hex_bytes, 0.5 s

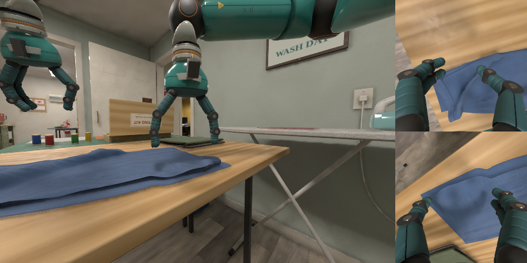R -23 30 279, -1 100 1, -96 -1 -26, 110, tips 0 -63 148, 12 63 148, -12 64 148. L -375 -48 334, -9 95 29, 93 -2 38, 56, tips 0 37 145, 12 -36 146, -12 -36 147. Base. Camera 109, 0 6 100, 100 0 0

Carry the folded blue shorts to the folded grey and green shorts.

8B1A6F7777E877E7033A78008217F88007E07FE8007E27F74CF6DC7B98287206BE90E8007EE8008008008008008107FA800800800
